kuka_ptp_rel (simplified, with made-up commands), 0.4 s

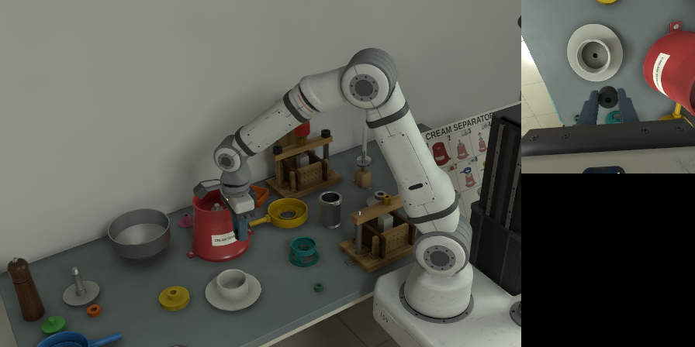R joints 47 20 110 0 50 -44, 387 -348 159, 0 0 -100, -5 -100 0, 27. Torso joints 420. Base. Camera 839 789 1065, -35 -78 -52, -89 45 -6

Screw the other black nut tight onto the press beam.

PTP_REL {A1 7.63, A2 -10.88, A3 11.96, A4 0.13, A5 -1.45, A6 -22.34}
GRIP(0.4)
